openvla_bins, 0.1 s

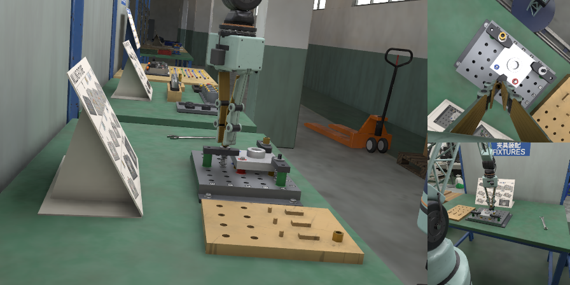R 31 -20 1244, -10 97 22, 58 23 -78, 16. Camera 351, 10 -97 -22

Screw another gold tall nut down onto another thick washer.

128 128 128 128 134 129 45
